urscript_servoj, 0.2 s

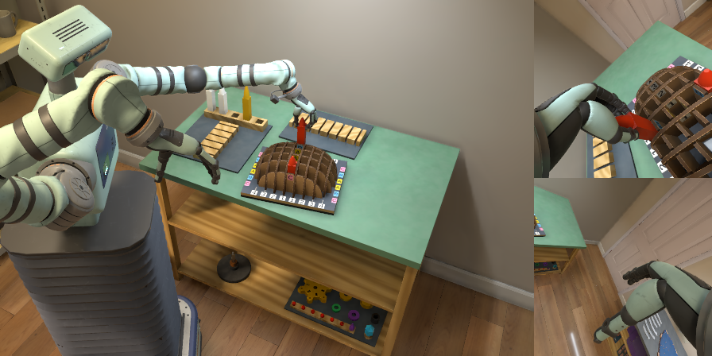R joints 40 140 -3 105 160 -88 45, 336 -353 601, 0 0 -100, 100 0 0, 81, tips 13 -10 103, 18 89 104, 3 90 105. L joints 56 48 -28 61 84 -80 17, 641 341 199, -8 3 -100, -95 29 8, 21, tips 10 -19 106, 18 -53 105, 4 -54 105. Torso joints 285. Base. Camera 442 -1022 1190, 4 74 -67, 100 -6 0
servoj([0.6911, 2.4508, -0.0590, 1.8362, 2.7857, -1.5283, 0.7839]) # right
rq_move(0) # right
set_thumb([0.013, -0.010, 0.103]) # right
set_index([0.018, 0.089, 0.104]) # right
set_middle([0.003, 0.090, 0.105]) # right
servoj([0.9814, 0.8303, -0.4951, 1.0712, 1.4701, -1.3943, 0.2995]) # left
rq_move(188) # left
set_thumb([0.010, -0.019, 0.106]) # left
set_index([0.018, -0.053, 0.105]) # left
set_middle([0.004, -0.054, 0.105]) # left
set_torso([0.285])
set_base([0.000, 0.000, 0.0000])

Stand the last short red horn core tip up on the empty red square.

servoj([0.6899, 2.4506, -0.0584, 1.8355, 2.7856, -1.5282, 0.7836]) # right
servoj([0.9410, 0.7871, -0.5022, 1.0174, 1.4167, -1.3006, 0.2322]) # left
rq_move(234) # left
set_thumb([0.012, -0.032, 0.104]) # left
set_index([0.017, -0.045, 0.103]) # left
set_middle([0.003, -0.049, 0.104]) # left
set_base([0.000, 0.000, 0.0002])
